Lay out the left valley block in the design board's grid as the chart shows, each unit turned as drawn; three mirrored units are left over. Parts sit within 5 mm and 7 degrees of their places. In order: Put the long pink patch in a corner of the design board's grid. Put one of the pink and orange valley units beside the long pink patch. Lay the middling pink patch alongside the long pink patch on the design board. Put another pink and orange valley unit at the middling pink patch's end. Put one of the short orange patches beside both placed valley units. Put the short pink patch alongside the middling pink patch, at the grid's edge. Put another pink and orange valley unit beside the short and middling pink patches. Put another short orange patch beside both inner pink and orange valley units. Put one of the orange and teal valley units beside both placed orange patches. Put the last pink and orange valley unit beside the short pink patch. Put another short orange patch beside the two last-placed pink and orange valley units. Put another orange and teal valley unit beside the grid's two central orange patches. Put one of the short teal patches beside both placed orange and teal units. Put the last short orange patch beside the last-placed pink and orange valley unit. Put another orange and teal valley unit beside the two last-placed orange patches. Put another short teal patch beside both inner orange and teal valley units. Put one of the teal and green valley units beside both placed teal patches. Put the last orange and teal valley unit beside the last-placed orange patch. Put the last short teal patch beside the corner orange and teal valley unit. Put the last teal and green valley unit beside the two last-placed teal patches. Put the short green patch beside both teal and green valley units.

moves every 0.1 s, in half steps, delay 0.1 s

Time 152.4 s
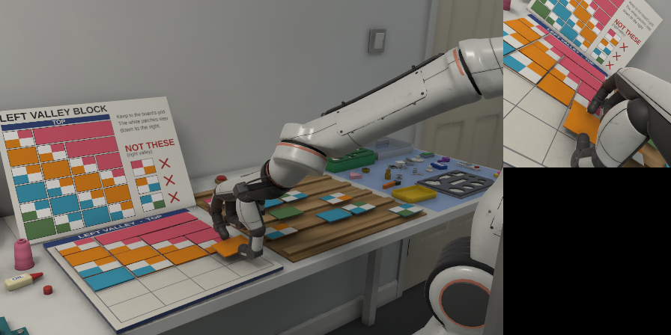C516 R492609478492599511439487578026t523533655i524597657m509563592r486560582l469558574e603504404

R502500501497500501500
hold
hold
hold
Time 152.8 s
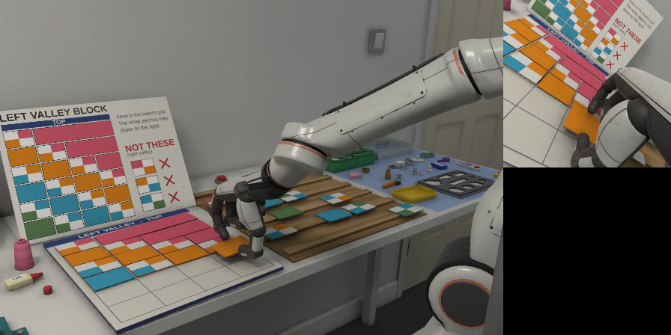C516 R492609478492599510439487578026t523533655i524597657m509563592r486560582l469558574e602504404

hold
R502500501
hold
R502502501
R501500503
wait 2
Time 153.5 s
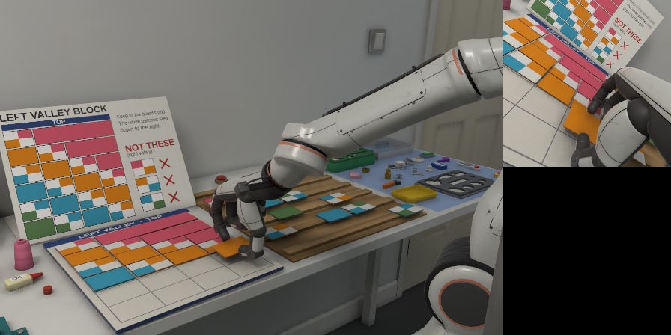C516 R493609479492599510439487578026t523533655i524597657m509563592r486560582l469558574e602504404

R502504501500498500500
R502510501500496500500
R502514501
R500516500
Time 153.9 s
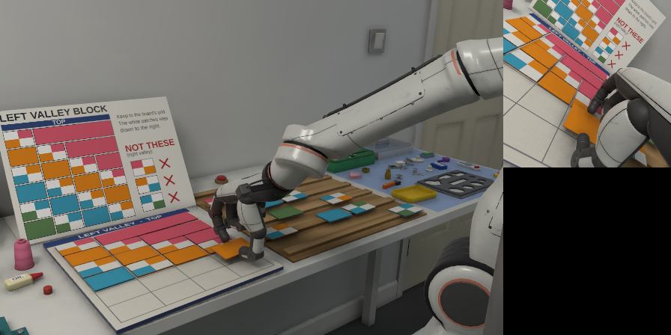C516 R493611479492599510438487577026t523533655i524597657m509563592r486560582l469558574e601504404

R500512500
R502508501t501503498i501496498
Rt500501500i500499500
Rt500499500i500501500
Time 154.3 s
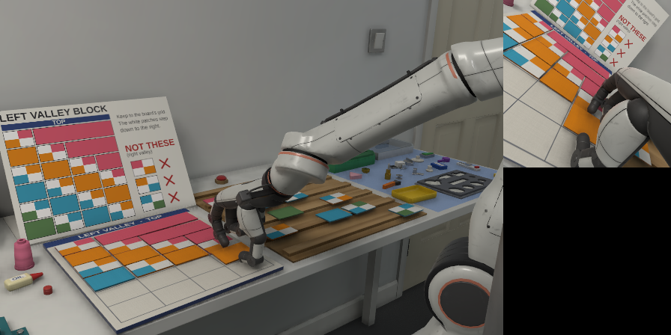C516 R493613479492599510438487577026t524533655i524598657m509563592r486560582l469558574e600504405

Rt500498501i500501500
Rt500497501i500502500
Rt499496502i499503500
Rt499495503
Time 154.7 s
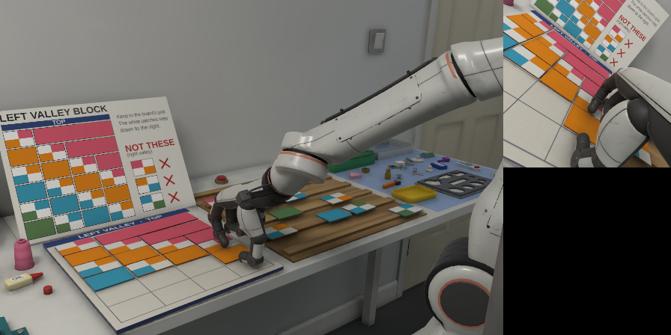C516 R492613479492599509438487577027t524533655i524600658m509563592r486560582l469558574e600504405

Rt499494504i500502500
Rt498494504
R503504499t498493503
hold
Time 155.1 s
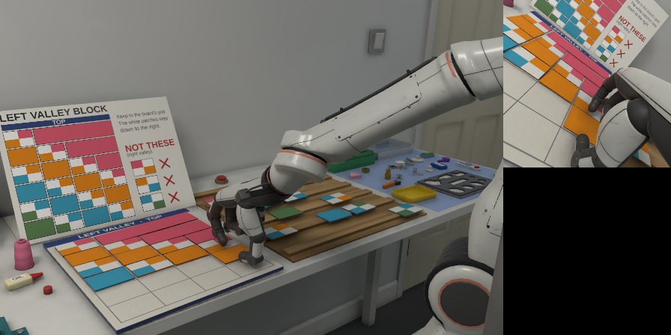C516 R492612479492599509438487577029t523532657i523602658m509563592r486560582l469558574e600504405

Rt499492503
hold
Rt500491503
R506500500t500490503
R506492500t501486506i499504505m500499503r500499502l500499502
